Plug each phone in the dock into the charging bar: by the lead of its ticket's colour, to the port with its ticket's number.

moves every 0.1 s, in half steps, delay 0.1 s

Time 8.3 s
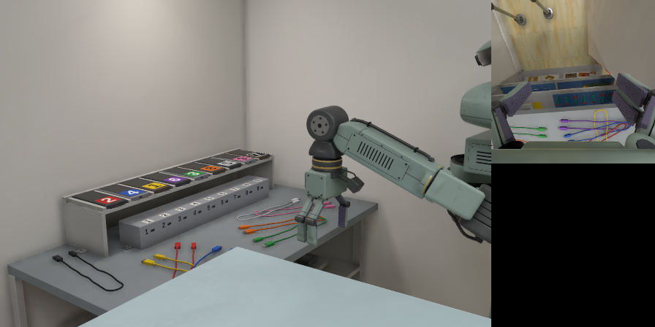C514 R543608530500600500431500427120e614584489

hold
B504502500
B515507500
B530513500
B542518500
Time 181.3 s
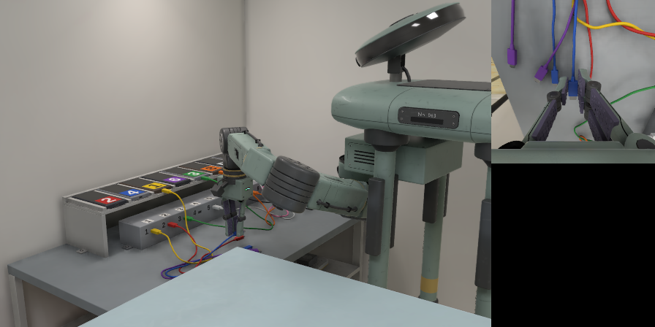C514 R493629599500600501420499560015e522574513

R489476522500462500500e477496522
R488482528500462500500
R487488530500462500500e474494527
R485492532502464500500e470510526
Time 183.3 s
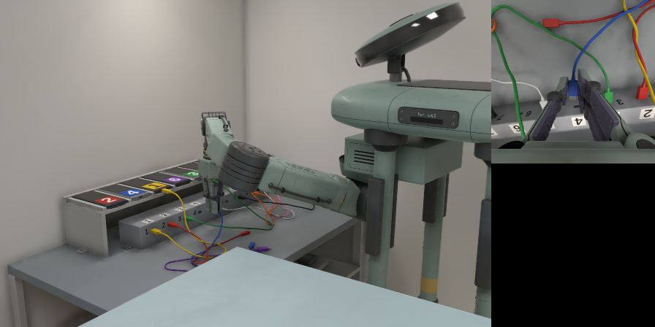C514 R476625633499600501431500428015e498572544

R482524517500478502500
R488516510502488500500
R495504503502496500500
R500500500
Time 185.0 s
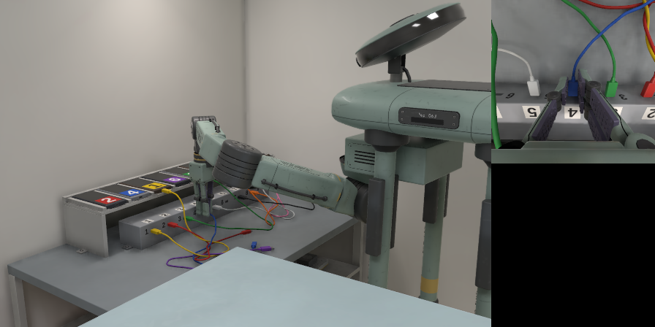C514 R469628638499600500440500420015e495573552

R495502503
R502502498
R502500498
R502500498
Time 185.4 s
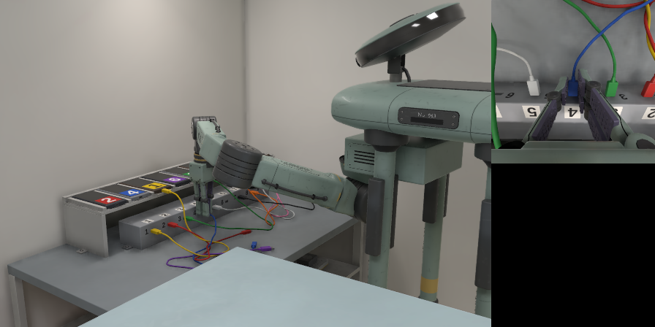C514 R469628638498600501440500420015e495573551

hold
hold
R502500498498500498510
hold
hold
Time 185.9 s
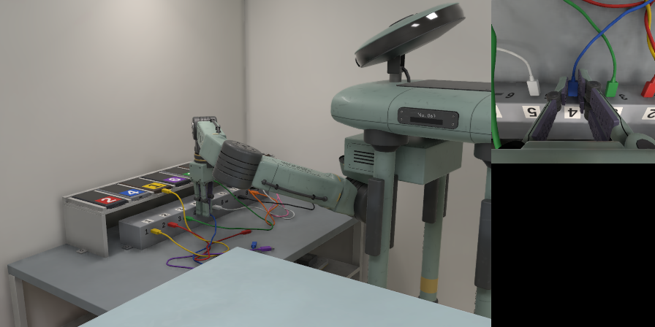C514 R470628638498600501440500420020e495573550

hold
hold
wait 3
R507478495500506500500
R513456488500516500500
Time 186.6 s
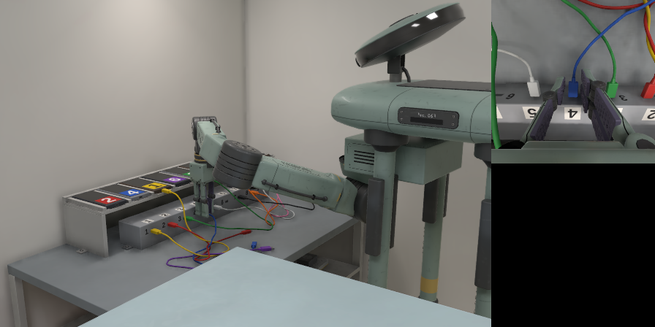C514 R470628638499600501439500420025e496572550

R519456478500526500500
R525468469500534500500e517492469
R526482463500536500500e518498463
R528490457500538500500e517508459
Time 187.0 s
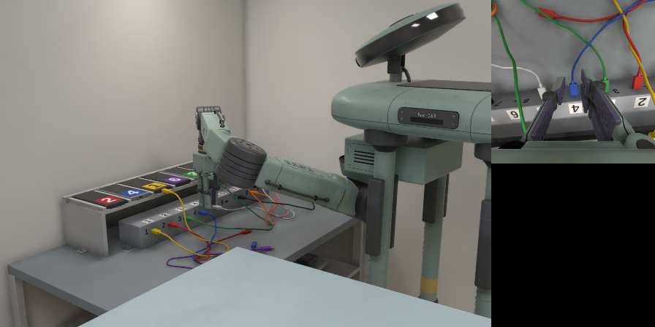C514 R474620633498600501426500432025e498571546

R528500457498538500500
R528506455498538498500
R528508455498536498500
R526508454500536500500
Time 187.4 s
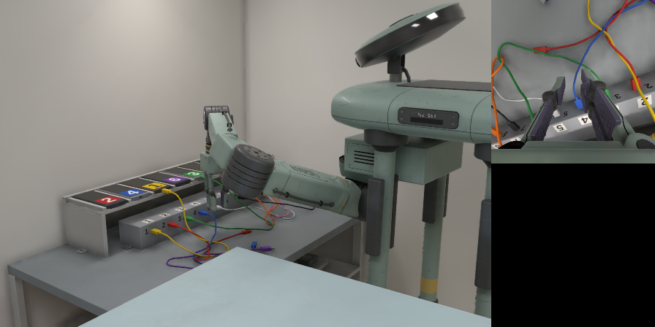C514 R480619624499600501410500456025e502574536

R528506457500538500500e521520459
R528506457498536498500
R528508455498536498500e527512461
R526508454498538500500e538494457
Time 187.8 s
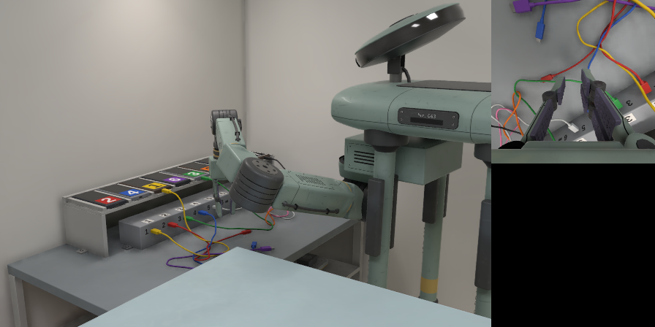C514 R486620614499600502401500483025e506580527

R528506455498538500500e537498459
R528506455498536500500e533512460
R526508454500536500500e541504460
R528508455500538500500e545500461
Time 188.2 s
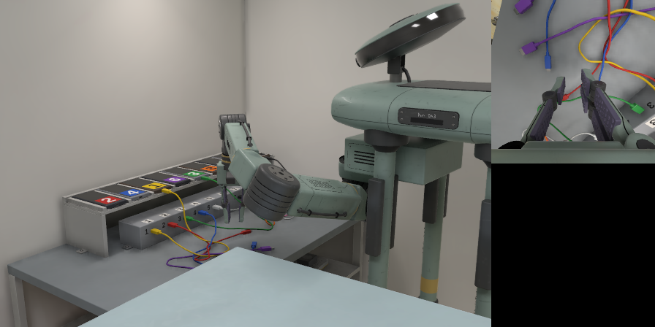C514 R493622602500600501401499515025e517581515

R528508455498538498500e543506462
R525508458498534498500e548492467
R516504475500520500500e535488481
Re511496494
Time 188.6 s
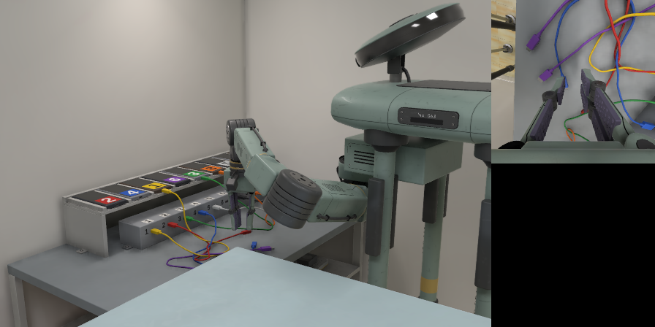C514 R499624593500600501408500540025e526580508

hold
hold
hold
Re512474503
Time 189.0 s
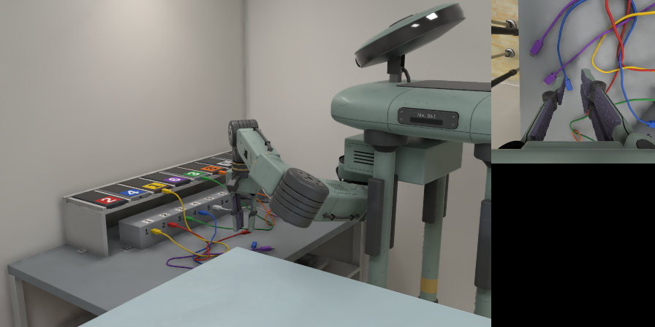C514 R499624593500600501409500541025e526580508

Re524452503
Re528450504
hold
Re506492501
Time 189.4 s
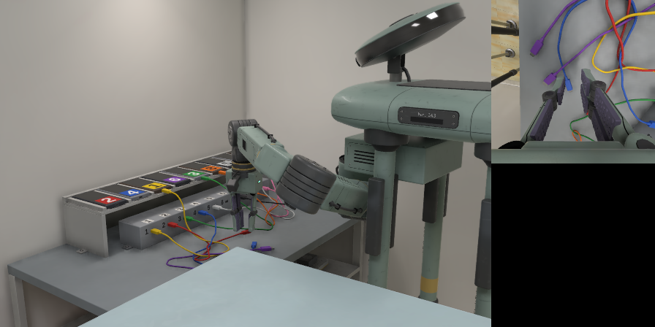C514 R499624593500600501409500541025e530572508

hold
hold
hold
Re492512500
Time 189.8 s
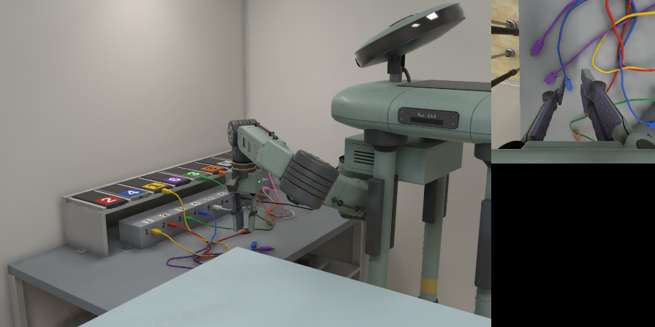C514 R499624593500600501409500541025e531571508

Re482530498
Re476542499
R503502497500504500500e478548497
R513504478498518500500e503538484
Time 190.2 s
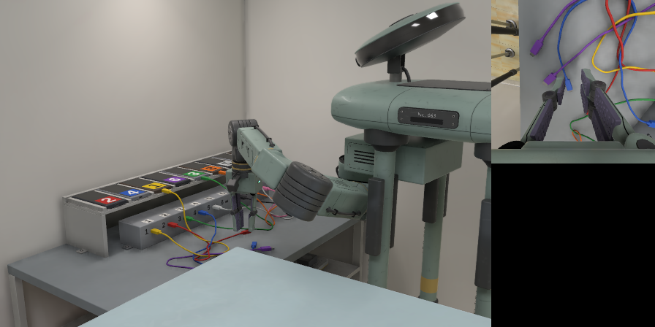C514 R499624593500600501409500541025e528577508

R524506462498532500500e536516473
R528508455500538500500e556504467
R528508455500538500500e564498467
R526510454500538500500e566500471
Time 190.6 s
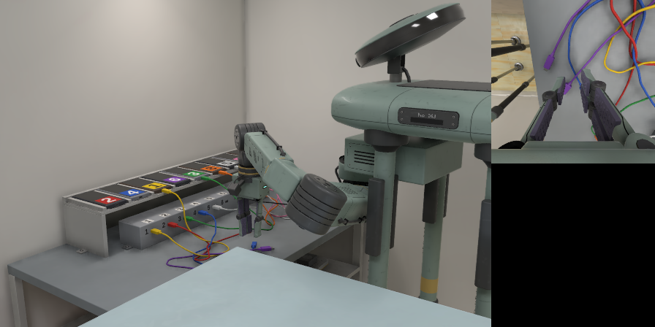C514 R504625585500600501421500561025e534582503

R526512456498536500500e551520474
R522520466498530500500
R516526475500522500500e516554485
R509518486500512500500e506540491
